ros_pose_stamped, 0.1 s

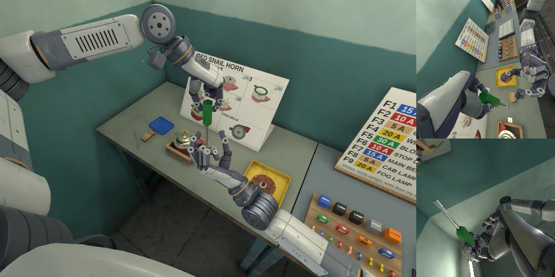R 441 169 268, 71 41 58, -51 86 0, 46, tips 15 16 124, 23 77 126, 6 77 125, -10 40 66, -22 40 60. L 503 203 308, 0 -1 -100, -34 94 0, 11, tips 15 -28 124, 15 -63 125, 6 -45 63, -10 -43 56, -22 -42 51. Base. Head 24 48. Camera 122 32 645, 61 27 -74, 41 -91 0
right_pose: {position: {x: 0.4415, y: 0.1686, z: 0.2681}, orientation: {x: -0.120, y: 0.445, z: 0.233, w: 0.856}}
right_gripper: {position: 0.0462}
right_thumb: {thumb_x: 0.0147, thumb_y: 0.0161, thumb_z: 0.1243}
right_index: {index_x: 0.0234, index_y: 0.0775, index_z: 0.1257}
right_middle: {middle_x: 0.0059, middle_y: 0.0771, middle_z: 0.1250}
right_ring: {ring_x: -0.0097, ring_y: 0.0404, ring_z: 0.0660}
right_little: {little_x: -0.0217, little_y: 0.0395, little_z: 0.0595}
left_pose: {position: {x: 0.5035, y: 0.2028, z: 0.3078}, orientation: {x: 0.171, y: -0.985, z: 0.003, w: 0.002}}
left_gripper: {position: 0.0113}
left_thumb: {thumb_x: 0.0150, thumb_y: -0.0280, thumb_z: 0.1240}
left_index: {index_x: 0.0152, index_y: -0.0633, index_z: 0.1253}
left_middle: {middle_x: 0.0065, middle_y: -0.0453, middle_z: 0.0626}
left_ring: {ring_x: -0.0098, ring_y: -0.0426, ring_z: 0.0560}
left_little: {little_x: -0.0221, little_y: -0.0418, little_z: 0.0511}
base: {forward: 0.0000, left: 0.0000, turn_left: 0.000}
head: {pan: 0.420, tilt: 0.838}

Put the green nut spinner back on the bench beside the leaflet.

right_pose: {position: {x: 0.4572, y: 0.1777, z: 0.2691}, orientation: {x: -0.116, y: 0.445, z: 0.235, w: 0.856}}
right_gripper: {position: 0.0459}
right_thumb: {thumb_x: 0.0149, thumb_y: 0.0162, thumb_z: 0.1235}
right_index: {index_x: 0.0235, index_y: 0.0774, index_z: 0.1257}
right_middle: {middle_x: 0.0060, middle_y: 0.0768, middle_z: 0.1255}
right_ring: {ring_x: -0.0097, ring_y: 0.0404, ring_z: 0.0658}
right_little: {little_x: -0.0216, little_y: 0.0395, little_z: 0.0596}
left_pose: {position: {x: 0.5037, y: 0.2030, z: 0.3080}, orientation: {x: 0.171, y: -0.985, z: 0.002, w: 0.002}}
left_gripper: {position: 0.0000}
left_thumb: {thumb_x: 0.0162, thumb_y: -0.0452, thumb_z: 0.1189}
left_index: {index_x: 0.0182, index_y: -0.0452, index_z: 0.1191}
left_middle: {middle_x: 0.0065, middle_y: -0.0454, middle_z: 0.0627}
left_ring: {ring_x: -0.0099, ring_y: -0.0420, ring_z: 0.0565}
left_little: {little_x: -0.0216, little_y: -0.0414, little_z: 0.0514}
head: {pan: 0.418, tilt: 0.837}
